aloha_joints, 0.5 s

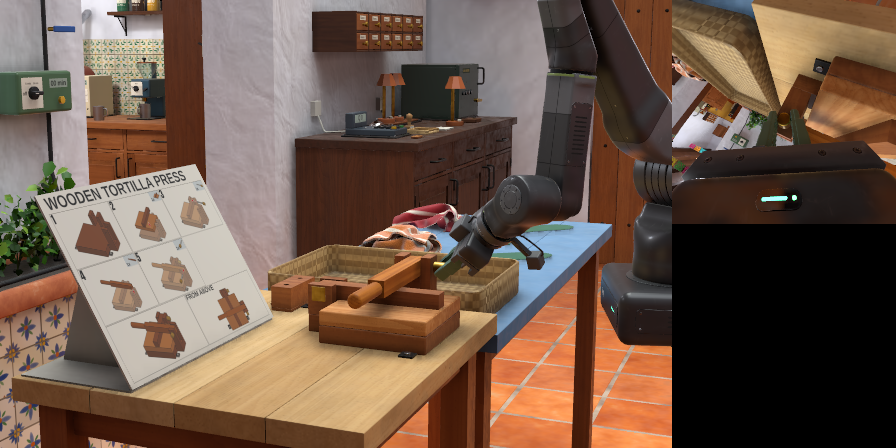R joints -34 46 128 -97 51 134, 455 65 94, 57 -55 -61, 27 83 -49, 19. Torso joints 472. Base. Camera 425 1796 468, 12 -98 -17, -99 -12 0
[-0.587, 0.799, 2.234, -1.698, 0.894, 2.331, 0.17, 0.472, 0.000, 0.000, 0.000]

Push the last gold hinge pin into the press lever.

[-0.580, 0.797, 2.225, -1.691, 0.890, 2.311, 0.30, 0.472, 0.000, 0.000, 0.000]
